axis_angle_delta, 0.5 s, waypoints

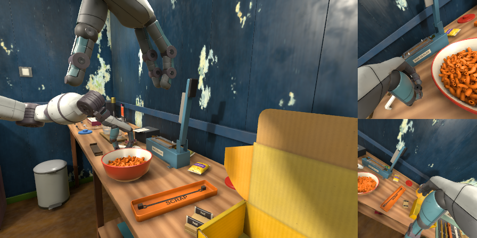R 578 -352 359, 0 0 -100, 100 0 0, 119, tips 21 -14 152, 30 130 154, 6 130 155. L 732 140 48, 0 0 -100, -100 0 0, 14, tips 22 -42 153, 33 -78 155, 9 -75 154. Base. Camera 472 -652 345, 58 79 -18, 81 -59 2

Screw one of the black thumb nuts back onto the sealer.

right position: 0.0 0.0 0.0; thumb: 0.0 0.0 0.0
left position: 4.5 -2.5 8.0; rotation: -0.05 -0.01 1.00 4.2; gripper: 0.0; thumb: 0.2 -2.0 -0.7; index: -0.2 1.1 -0.3; middle: 0.0 0.7 -0.3
base: 0.0 0.0 0.0
